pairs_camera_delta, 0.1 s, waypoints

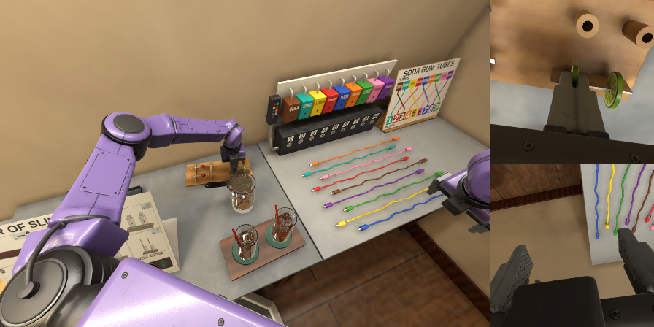R 503 106 458, 47 41 78, -35 -73 59, 94. L -49 19 839, 1 63 78, 99 -13 10, 4. Base. Head 20 51. Camera 1537, 0 -63 -78

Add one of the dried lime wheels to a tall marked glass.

R: position x=+0 y=+0 z=+0 rotation rx=-0.3 ry=-0.4 rz=+0.5 | L: position x=+0 y=-10 z=-12 rotation rx=+0.1 ry=+0.0 rz=+0.0 grip=-4 | base forward=+0 left=+0 turn_left=+0.0 | head pan=-1.0 tilt=+0.0
